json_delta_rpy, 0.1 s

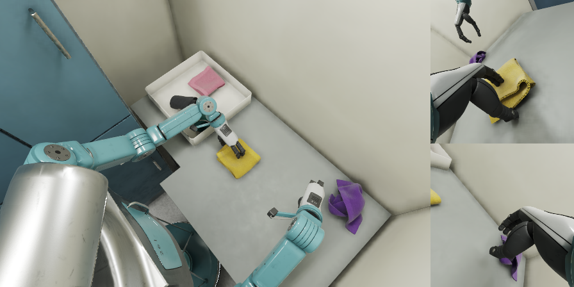R 559 -196 943, 20 6 -98, 94 25 21, 45, tips 15 17 125, 21 76 125, 4 77 125. L 523 132 821, 2 -14 -99, -12 98 -14, 76, tips 15 -1 125, 21 -92 125, 4 -92 125. Base. Camera 258 -181 1744, 23 37 -90, 76 -64 -7

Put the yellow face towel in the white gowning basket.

{"right": {"position": {"x": -0.5, "y": 0.0, "z": 0.1}, "grip": 0.46}, "left": {"position": {"x": 0.1, "y": -0.3, "z": -0.1}, "index": {"index_x": 0.0, "index_y": 1.0, "index_z": 0.0}, "middle": {"middle_x": -0.9, "middle_y": 0.7, "middle_z": -0.1}}}
